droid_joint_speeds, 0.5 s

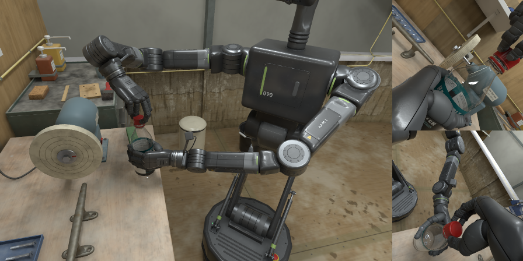R joints 81 62 -59 80 118 -100 -67, 441 -346 1128, 0 0 -100, -5 100 0, 26, tips 15 25 124, 24 66 125, 5 66 125, -10 43 56, -22 42 51. L joints 57 -15 -91 54 91 15 57, 435 -371 1003, -21 -98 0, -98 21 -2, 50, tips 15 -9 124, 21 -76 125, 4 -73 125, -12 -74 122, -27 -89 108. Torso joints 354. Camera 917 142 1535, -72 -41 -56, -52 85 4

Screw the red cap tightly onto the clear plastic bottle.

[-0.06, 0.17, 0.03, 0.24, -0.09, 0.34, 0.48, 0.88, 0.002, 0.009, -0.005, -0.001, -0.005, -0.002, 0.002, -0.002, 0.000, 0.000, 0.000, 0.000, 0.000, 0.000, 0.000, -0.01, 0.00, 0.01, 0.01, 0.01, 0.00, -0.02, 0.63, -0.002, 0.003, 0.000, 0.000, 0.000, 0.000, 0.000, 0.000, 0.000, 0.000, 0.000, 0.000, -0.002, -0.002, 0.000, 0.000]
